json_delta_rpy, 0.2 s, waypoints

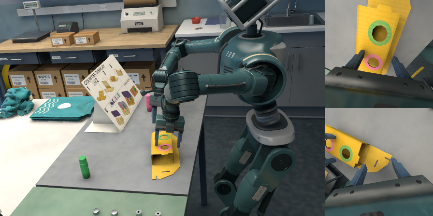R 427 -42 64, 12 36 -93, 63 -75 -21, 71. L 387 133 57, 18 0 -98, -98 -3 -18, 79. Base. Camera 309 1268 781, 7 -89 -44, -100 -3 -9

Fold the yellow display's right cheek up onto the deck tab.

{"right": {"position": {"x": 7.3, "y": 1.5, "z": -10.8}, "rotation": {"roll": -7.6, "pitch": 6.2, "yaw": -17.2}, "grip": 0.58}, "left": {"position": {"x": 0.1, "y": 0.0, "z": -9.8}, "rotation": {"roll": 0.0, "pitch": 1.0, "yaw": 0.0}}, "base": {"forward": 0.3, "left": 0.0, "turn_left": 0.0}}
